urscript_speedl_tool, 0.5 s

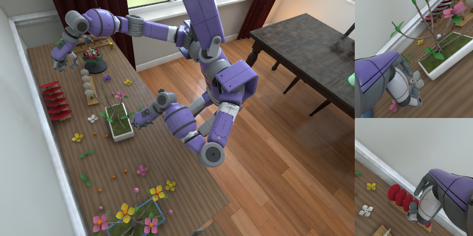R -448 629 661, -4 100 -3, -76 -5 -65, 9, tips 17 30 106, 17 65 108, 6 43 74, -10 40 66. L -90 782 471, -2 100 0, 96 2 29, 19, tips 17 -23 106, 17 -70 108, 7 -43 69, -10 -41 61. Base. Camera 923, 9 83 56, 99 -11 0

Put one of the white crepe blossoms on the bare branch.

speedl(in_tool([0.000, 0.000, 0.000, 0.00, 0.00, 0.00]), a=5) # right
rq_move(231) # right
set_thumb([0.000, 0.000, 0.000]) # right
set_index([0.000, 0.000, 0.000]) # right
set_middle([0.000, 0.000, 0.000]) # right
set_ring([0.000, 0.000, 0.000]) # right
speedl(in_tool([0.142, -0.109, -0.044, -0.01, -0.01, -0.37]), a=5) # left
rq_move(211) # left
set_thumb([0.000, 0.000, 0.000]) # left
set_index([0.000, 0.000, 0.000]) # left
set_middle([0.000, 0.000, 0.000]) # left
set_ring([0.000, 0.000, 0.000]) # left
set_base([0.000, 0.000, 0.000])
